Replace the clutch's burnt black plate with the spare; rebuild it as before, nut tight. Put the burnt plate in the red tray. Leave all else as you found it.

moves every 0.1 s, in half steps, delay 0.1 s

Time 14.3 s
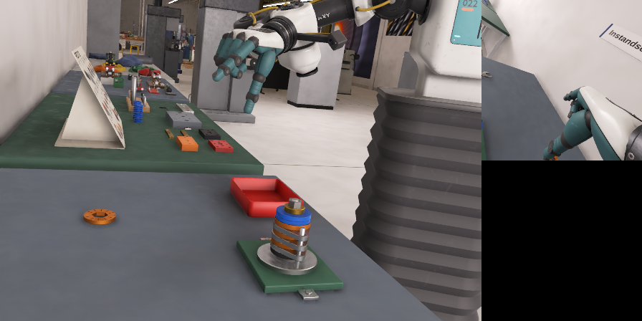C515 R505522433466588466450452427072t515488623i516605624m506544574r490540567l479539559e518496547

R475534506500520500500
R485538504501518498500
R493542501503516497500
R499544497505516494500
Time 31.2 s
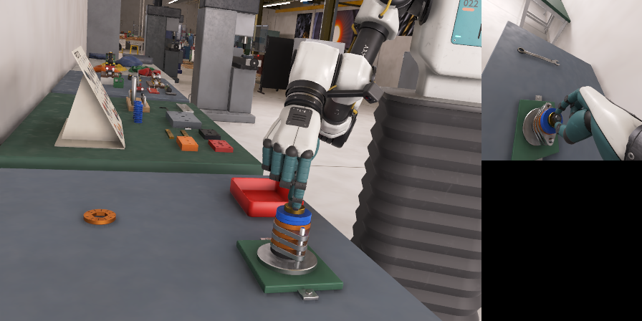C515 R533557413498600500481500402004t512533623i523560626m506544566r490541558l479540553e565540505

R503498508503378497500t506512496i496481492m500501498r499501499l500501498
R503500508503376497500t507511497m500501498r499501499
R501500507503376497500t507511497i497482493l500501499
R499500506504374500500i501482494r500501499
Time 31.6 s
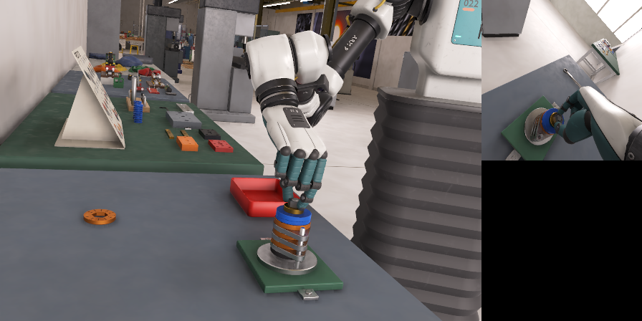C515 R533557413498600499565500424006t515533623i515561626m506545563r490542557l478541551e547528500

R501498507504382500500
R502498510504404500500
R502498510505436498500t500505498i501491497
R500496511504468500500t499500500i500501500
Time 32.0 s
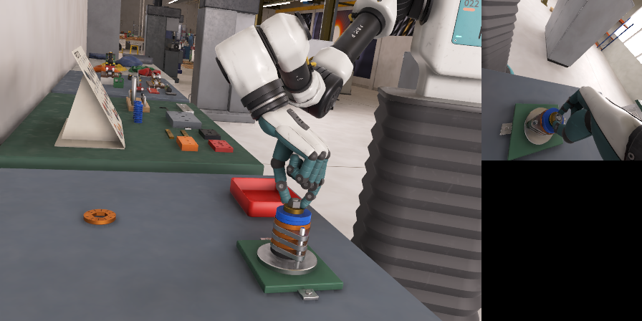C515 R533557413499600498598501479006t517532623i515561626m506545562r490542556l478542551e549519483

R500496511504508500500t500498500i500502500
R499496508502550501500t501496500i500504500
R499496506500588500500t501496500
R500496504500612500500t501498500
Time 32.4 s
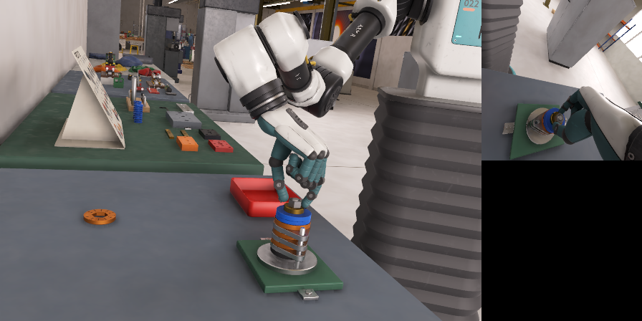C515 R533557414499600499594501465011t517530623i515566626m506545562r490542556l478542551e548520485

R504496502500624500500i500500499
R504496500498628499500
R504496500496624500500
R504498502497618501500i500498500
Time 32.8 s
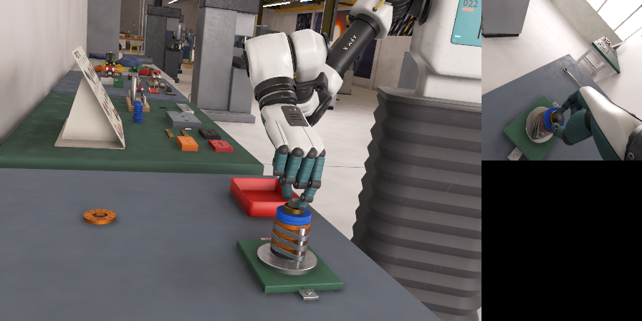C515 R533557414499600500530500405013t518529623i515567625m506545562r490542556l478542551e550533507

R502498501498618499500i500499500
R502498501498616499500t499500500i499501500m500500501r500499501l500499501
R502498501499618502500
R504500502501620503500t499499500i500501500m500499504r500499502
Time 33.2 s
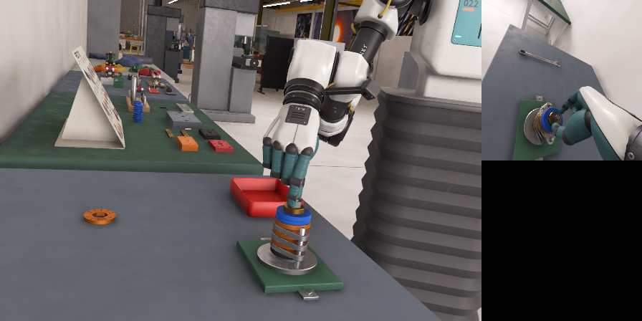C515 R533556414500600499464499407013t517529623i515567625m506545563r490542557l478541551e563540506

R504498500502624501500t498499501m500500504r500501504l501498503
R504498500502628501500t498498501i500499500m500498505r500499505l501499505
R504498500502624501500i500499500m500499506l501499503
R504498500502614501500m500500504r500500502l500500502
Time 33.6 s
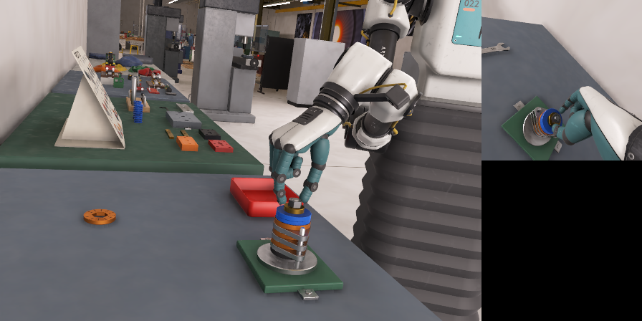C515 R533557414500600499408499462014t515527624i515568625m506543568r490541561l479539555e583540494

R504498502502596501500t500505500i501495500m500501506r500500504l500499504
R504498502502556501500
R504498502500516500500t500501500i500495500
R501498503500466500500t500502499i499499499
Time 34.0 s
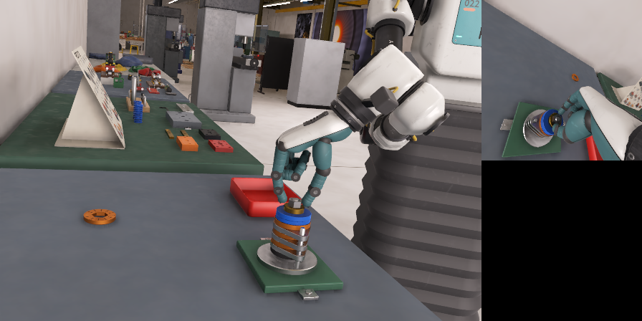C515 R533557414499600500401499514010t515529625i516563626m507544574r490540565l478538559e587534482

R501498503502428501500t501512496i501489496m500500498r500500499l501501499
R501498503502396501500t503525491i504478491m500500497r500500497l501501498
R501496503502380501500t504537483i506468483m500500497l501500497
R502496501500374500500t505537482i507466481m500500497r500500497l501500497
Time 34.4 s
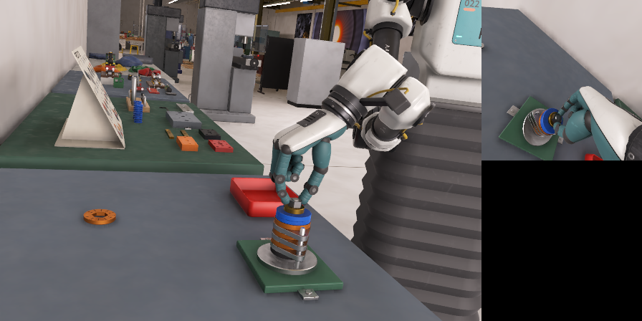C515 R533557414499600500406499466004t514533623i516560624m507544572r490541564l479539558e586538489

R503496497500374500500t506530486i506470484m500500497r500500497
R510496493501378498500t507519491i505474487m500500497r500500497l501500498
R516496494501382498500t505509496i505478489m500500497r500500497l500500498
R519496498502382496500t505508498i504480491m500500497l500500498
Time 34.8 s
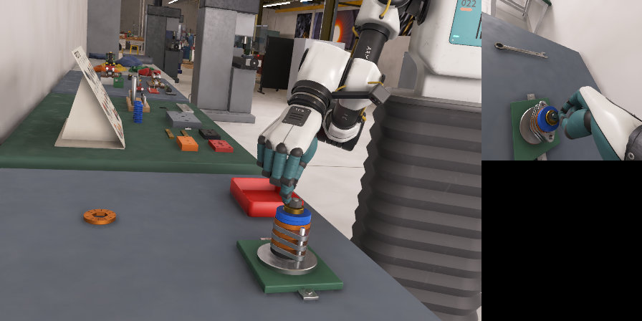C515 R531557414497600500469499405000t513552617i516555623m507544568r490540560l479539555e565540505

R517498501502382496500t502482508i499506503m500500503r500500503l500500502
R517500506504382495500i499506503
R516500509503416497500t503481507i499506502
R510504511502458496500t507481506m499500502r500500502l500500502
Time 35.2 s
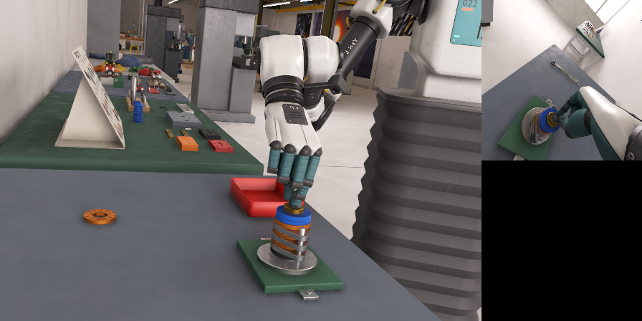C515 R533556413497600499540500408000t510542622i515563627m507544571r491540563l479539556e549532505

R503508508502492496500t508486504m499500502r500500502
Rt508487503i500499499m500500502l500500502
Rt506489502i501497499m500500502r500500502l500500502
Rt499500500i501495499
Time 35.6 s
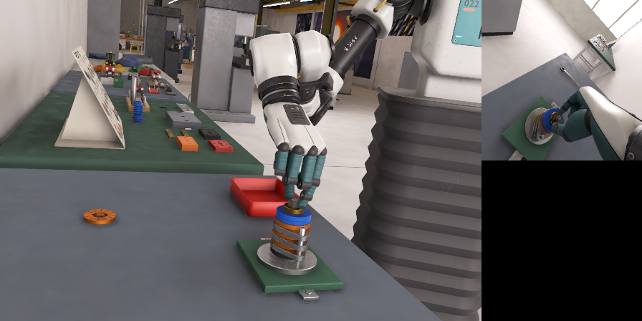C515 R533557414499600499544500410013t518527625i515565626m506544573r491540565l479539559e548531506

Rt497505499i501494499
Rt497506499i501494499
R504496502500500500500t498497499i500500498
R504494500i500501498
